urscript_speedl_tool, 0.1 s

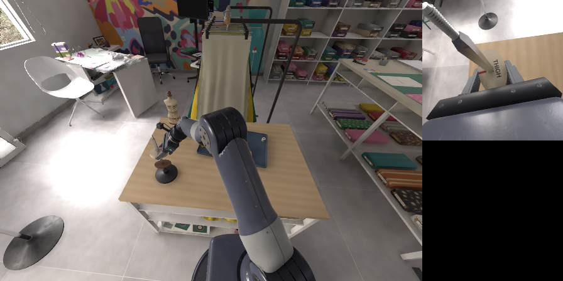R -266 588 490, -70 71 -10, -13 1 99, 55. Base. Head 6 45. Camera 1534, 0 71 70, 100 0 0

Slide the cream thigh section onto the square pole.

speedl(in_tool([-0.129, 0.002, 0.132, 0.00, 0.00, 0.00]), a=5)
rq_move(150)
set_base([0.000, 0.000, 0.00])
set_head([0.00, 0.00])
